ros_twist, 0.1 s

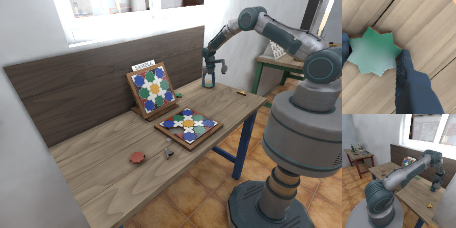R 682 55 23, -14 -14 -98, -68 -70 20, 65. Base. Camera -362 837 611, 77 -32 -55, -40 -91 -4

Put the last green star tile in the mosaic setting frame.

twist: {linear: {x: -0.019, y: 0.020, z: 0.085}, angular: {x: 0.02, y: -0.01, z: 0.04}}
gripper: {position: 0.055}
cmd_vel: {linear: {x: 0.000, y: 0.000}, angular: {z: 0.00}}
